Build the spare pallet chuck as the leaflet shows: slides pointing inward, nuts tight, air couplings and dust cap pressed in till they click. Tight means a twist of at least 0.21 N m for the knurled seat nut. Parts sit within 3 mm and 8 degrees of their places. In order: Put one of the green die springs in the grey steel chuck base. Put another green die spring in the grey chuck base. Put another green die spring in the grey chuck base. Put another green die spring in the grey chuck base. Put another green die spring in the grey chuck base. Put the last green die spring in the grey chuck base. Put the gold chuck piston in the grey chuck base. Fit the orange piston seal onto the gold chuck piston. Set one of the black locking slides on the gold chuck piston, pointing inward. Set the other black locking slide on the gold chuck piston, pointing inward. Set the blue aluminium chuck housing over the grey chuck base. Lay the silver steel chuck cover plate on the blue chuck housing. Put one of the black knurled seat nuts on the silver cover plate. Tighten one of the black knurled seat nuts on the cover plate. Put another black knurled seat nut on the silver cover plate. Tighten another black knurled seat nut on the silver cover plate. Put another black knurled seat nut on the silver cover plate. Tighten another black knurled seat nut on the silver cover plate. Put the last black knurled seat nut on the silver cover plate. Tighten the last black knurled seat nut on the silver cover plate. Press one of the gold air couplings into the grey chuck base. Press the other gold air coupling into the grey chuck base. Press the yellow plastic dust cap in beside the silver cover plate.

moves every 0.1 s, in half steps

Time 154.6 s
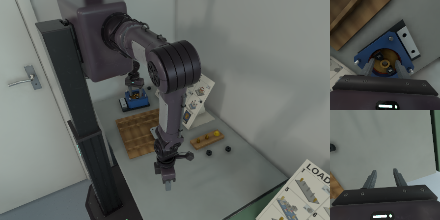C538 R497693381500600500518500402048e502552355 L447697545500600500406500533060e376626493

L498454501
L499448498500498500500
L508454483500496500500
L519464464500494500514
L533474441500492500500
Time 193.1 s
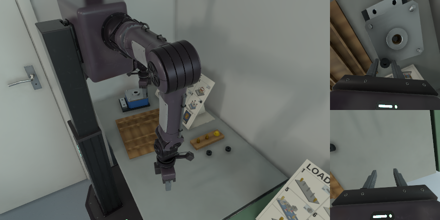C538 R497693381500600500518500402048e502552355 L464692538500600499509501600037e382631502

L496500501500400500500
L496500501498400501500
L498498501500398500500
L498498501500398500500
L498500501500400500500
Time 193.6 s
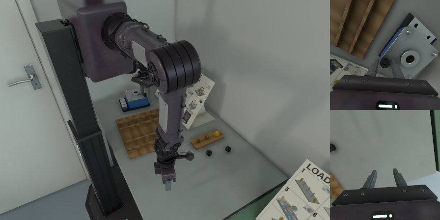C538 R497693381500600500518500402048e502552355 L464692538500600500416500555037e380630504

L498500501500400500500
L498500501500400500500
L498500501500400500500
L498500501500398500500
L498498501500398500500
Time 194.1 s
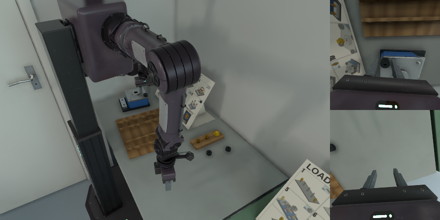C538 R497693381500600500518500402048e502552355 L464692538500600500404500471037e380631508

L498498501500400500500
L498500501500400500500
L498500501500398500500
L496500501500400500500
L498498501500400500500
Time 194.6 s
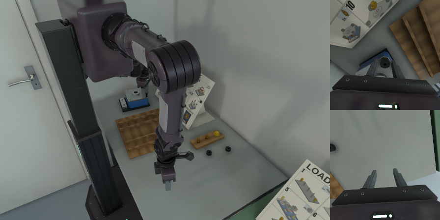C538 R497693381500600500518500402048e502552355 L464692538500600500472500404037e384632512

L498500501500406500500
L498500501500442500500e505502511
hold
hold
L496500501500502500463
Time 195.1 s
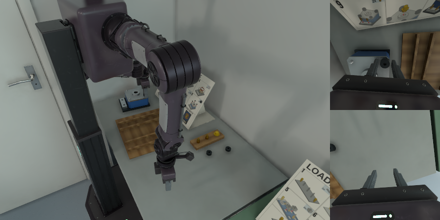C538 R497693381500600500518500402048e502552355 L464692538500600500526500403037e385633514

hold
hold
hold
hold
hold
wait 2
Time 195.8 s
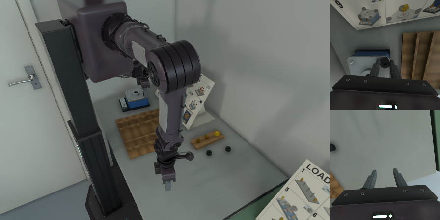C538 R497693381500600500518500402048e502552355 L464692538500600500525500403027e385633514

L498498501500542500500
L498498501500586500500
L498498501500600500500
L498498501500600500500
L498498501500600500500
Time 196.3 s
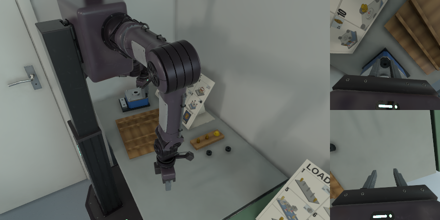C538 R497693381500600500518500402048e502552355 L463692538500600500456500410027e382632511

L498498501500600500500
L498498501500600500500
L498498501500600500500
L498498501499602498500
L498498501499600498500
